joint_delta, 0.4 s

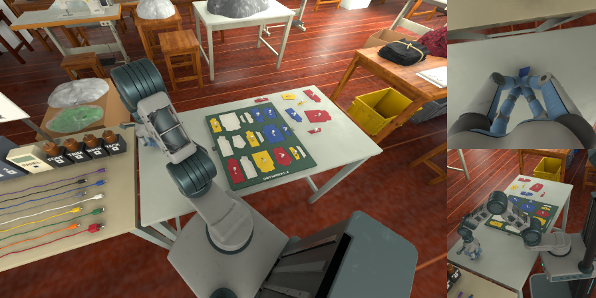R joints 5 2 32 104 0 43 75, 615 -63 28, 0 0 -100, 13 -99 0, 5, tips 0 -11 157, 12 0 157, 0 13 158, -12 0 157. Torso joints 580. Base. Head -48 54. Camera -11 109 723, 39 -44 -81, -74 -67 0

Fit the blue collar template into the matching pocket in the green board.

R523500420554500522433495t500521487i469500479m500468478r531500478 B500500500
